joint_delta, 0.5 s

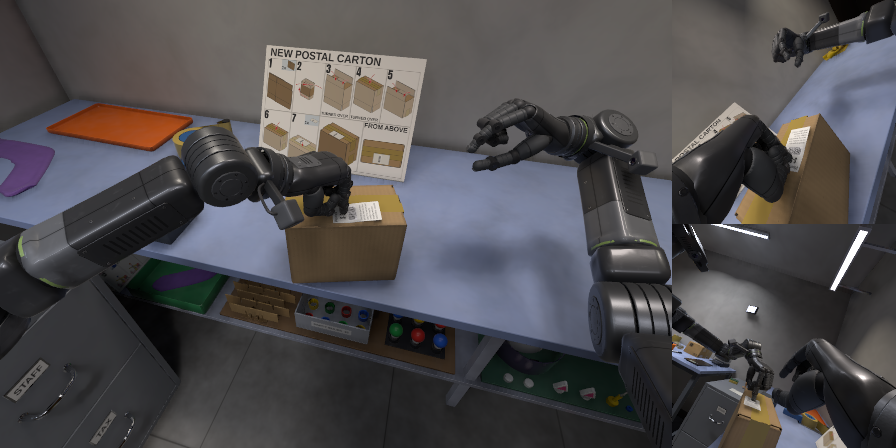R joints 67 31 -5 48 126 -106 -57, 543 -270 1053, -14 87 -48, 10 49 87, 8, tips 15 30 124, 15 64 125, 6 44 74, -10 40 66, -21 39 60. L joints 81 26 -67 98 66 -49 12, 548 -64 958, 21 -32 -92, -49 78 -38, 0, tips 21 -44 80, 17 -50 125, 6 -44 74, -10 -40 66, -22 -39 60. Torso joints 214. Base. Head -6 36. Camera 140 -10 1306, 73 -8 -68, -10 -99 1

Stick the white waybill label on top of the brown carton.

R529511500469500478506500t500500500i500499500m500500500r500500500l500500500 L503498500498501497501500t500500500i498493501m500500500r500500501l500500500
